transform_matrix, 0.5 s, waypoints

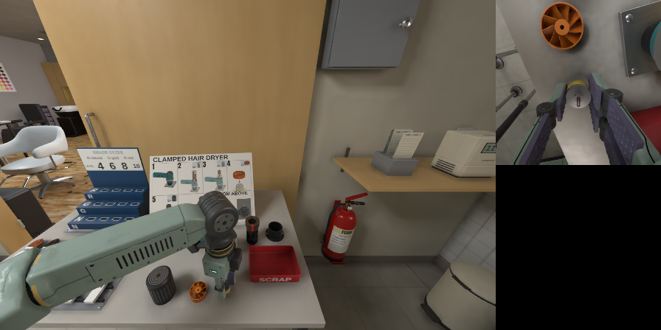R 520 9 841, 0 0 -100, 91 -40 0, 26. Camera 247 -14 1316, 90 -13 -42, -15 -99 0
matrix: 0.404 0.915 0.001 0.520 0.915 -0.404 0.001 0.009 0.001 0.000 -1.000 0.841; gripper: 0.026

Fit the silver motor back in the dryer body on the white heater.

matrix: 0.384 0.923 0.004 0.551 0.923 -0.384 0.000 0.014 0.001 0.004 -1.000 0.983; gripper: 0.021
